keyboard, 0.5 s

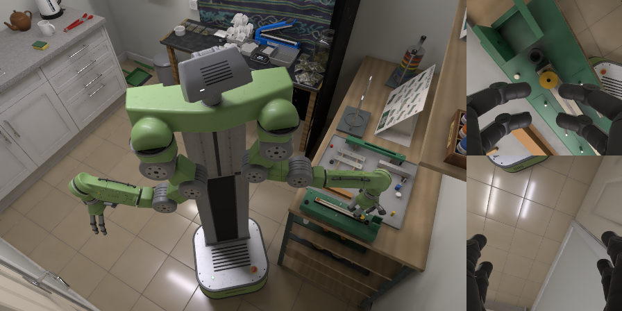R -593 1197 616, 0 100 0, -14 0 -99, 126, tips 18 -74 147, 18 74 147, -18 74 147, -18 -74 147. L 522 1247 645, 0 100 0, -91 0 -42, 27, tips 18 21 131, 18 -21 131, -18 -21 131, -18 21 131. Base. Camera 1341, -3 79 62, 100 4 0

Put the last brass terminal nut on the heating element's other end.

L> d41 f29 w63 q6 z2 index 0 -1 0 middle 0 -1 0 ring 0 1 0
